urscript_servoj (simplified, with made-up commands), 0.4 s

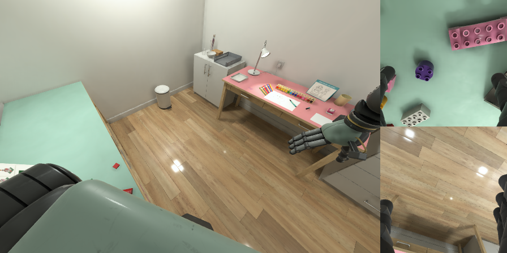R joints -39 134 40 111 -69 27 55, 491 -317 400, 0 0 -100, 0 100 0, 126, tips 0 -75 145, 23 74 147, 0 74 147, -23 74 147. L joints -19 21 112 68 64 -102 83, -221 655 72, 1 -1 -100, 21 98 -1, 123, tips 0 71 145, 23 -102 129, 0 -69 147, -23 -102 129. Torso joints 856. Base. Head 20 49. Camera 125 27 799, 62 22 -75, 34 -94 0
right: servoj([-0.6817, 2.3428, 0.6990, 1.9390, -1.2128, 0.4796, 0.9623])
right: rq_move(0)
right: set_thumb([0.000, -0.075, 0.145])
right: set_index([0.023, 0.074, 0.147])
right: set_middle([0.000, 0.074, 0.147])
right: set_ring([-0.023, 0.074, 0.147])
left: servoj([-0.3364, 0.3659, 1.9580, 1.1897, 1.1228, -1.7746, 1.4476])
left: rq_move(7)
left: set_thumb([0.000, 0.071, 0.145])
left: set_index([0.023, -0.102, 0.129])
left: set_middle([0.000, -0.069, 0.147])
left: set_ring([-0.023, -0.102, 0.129])
set_torso([0.856])
set_base([0.000, 0.000, 0.0000])
set_head([0.3478, 0.8533])

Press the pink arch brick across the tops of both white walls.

left: servoj([-0.3420, 0.6493, 2.2770, 0.7756, 0.9889, -1.4328, 1.6459])
left: rq_move(8)
left: set_thumb([0.000, 0.070, 0.145])
set_base([0.000, 0.000, -0.0003])
